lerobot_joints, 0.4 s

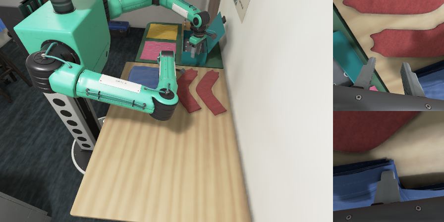R joints 76 4 -98 98 -105 82 -85, 445 112 38, -1 1 -100, 0 -100 -1, 0. L joints 87 52 -90 98 88 -88 11, 606 301 158, 0 -1 -100, -58 -82 1, 44. Torso joints 638. Base. Camera 504 -701 804, -4 63 -77, 100 9 3
{"right_j1.pos": 76.3, "right_j2.pos": 4.0, "right_j3.pos": -98.4, "right_j4.pos": 97.5, "right_j5.pos": -104.7, "right_j6.pos": 82.2, "right_j7.pos": -84.6, "right_grip.pos": 0, "left_j1.pos": 87.1, "left_j2.pos": 52.1, "left_j3.pos": -90.2, "left_j4.pos": 98.1, "left_j5.pos": 88.0, "left_j6.pos": -87.5, "left_j7.pos": 10.7, "left_grip.pos": 40, "t1.pos": 637.8, "forward.pos": 0.0, "left.pos": 0.0, "turn_left.pos": 0.0}

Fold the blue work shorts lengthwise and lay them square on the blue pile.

{"right_j1.pos": 76.3, "right_j2.pos": 4.2, "right_j3.pos": -98.6, "right_j4.pos": 97.6, "right_j5.pos": -104.9, "right_j6.pos": 82.1, "right_j7.pos": -84.6, "right_grip.pos": 0, "left_j1.pos": 87.1, "left_j2.pos": 52.0, "left_j3.pos": -90.2, "left_j4.pos": 98.1, "left_j5.pos": 88.0, "left_j6.pos": -87.6, "left_j7.pos": 10.8, "left_grip.pos": 40, "t1.pos": 637.7, "forward.pos": 0.0, "left.pos": 0.0, "turn_left.pos": 0.0}
